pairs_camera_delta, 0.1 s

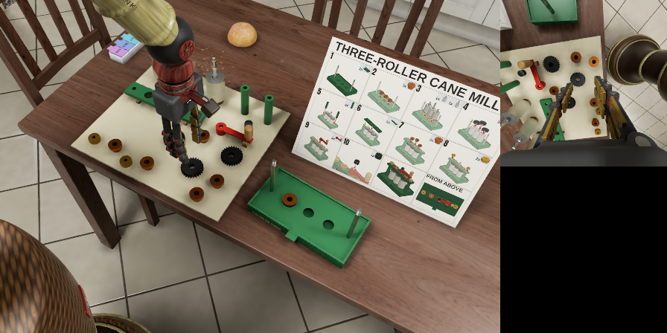R -136 -49 949, -1 58 82, -58 66 -48, 47. Camera 898, 1 -57 -82

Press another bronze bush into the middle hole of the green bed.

position x=-52 y=+0 z=+29 rotation rx=+0.3 ry=-0.3 rz=+0.1 grip=+3
